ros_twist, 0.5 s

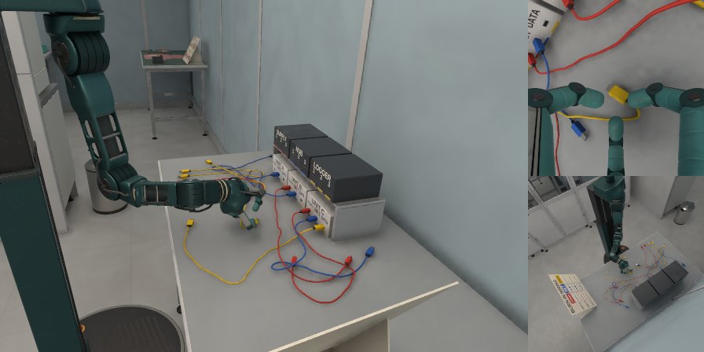R 434 -248 36, 59 11 -80, -78 -14 -60, 31, tips 0 -24 136, 21 12 136, -20 12 137. Base. Camera -25 -1034 596, 48 77 -42, 85 -52 3

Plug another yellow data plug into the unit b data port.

twist: {linear: {x: 0.040, y: -0.006, z: -0.028}, angular: {x: 0.00, y: 0.00, z: 0.32}}
gripper: {position: 0.017}
thumb: {thumb_x: 0.000, thumb_y: 0.008, thumb_z: -0.001}
index: {index_x: -0.010, index_y: -0.004, index_z: -0.001}
middle: {middle_x: 0.009, middle_y: -0.004, middle_z: -0.001}
cmd_vel: {linear: {x: 0.000, y: 0.000}, angular: {z: 0.000}}
